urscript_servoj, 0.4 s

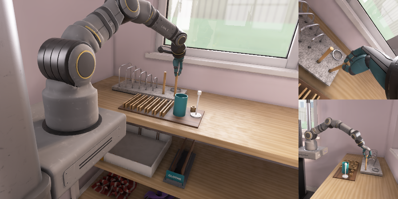R joints 0 52 -24 65 46 35 -40, 669 -111 146, 0 0 -100, 100 0 0, 5, tips 14 32 103, 19 50 102, 3 49 102. Torso joints 583. Base. Camera -306 -359 388, 87 34 -37, 39 -92 6
servoj([0.0002, 0.9040, -0.4272, 1.1268, 0.7942, 0.6187, -0.6983])
rq_move(240)
set_thumb([0.014, 0.032, 0.103])
set_index([0.019, 0.050, 0.102])
set_middle([0.003, 0.049, 0.102])
set_torso([0.583])
set_base([0.000, 0.000, 0.0000])

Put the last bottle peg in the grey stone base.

servoj([-0.0098, 0.9370, -0.4586, 1.1070, 0.8444, 0.6242, -0.7226])
rq_move(255)
set_thumb([0.014, 0.036, 0.101])
set_index([0.018, 0.049, 0.102])
set_middle([0.003, 0.047, 0.101])
set_torso([0.582])
